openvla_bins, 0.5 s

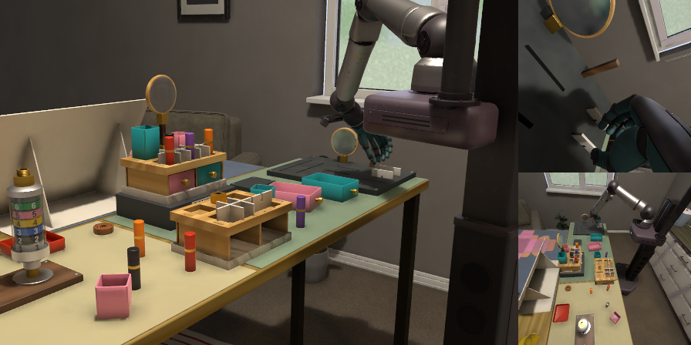R 382 -44 1830, 33 94 -3, 59 -19 78, 29, tips 15 25 124, 21 69 125, 4 69 126, -12 70 122, -28 71 110. Base. Camera 452, 1 -97 -24

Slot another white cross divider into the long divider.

127 129 127 128 128 128 76 128 128 128 128 128 128 128 128 128 128 128 128 128 128 128 128 128 128
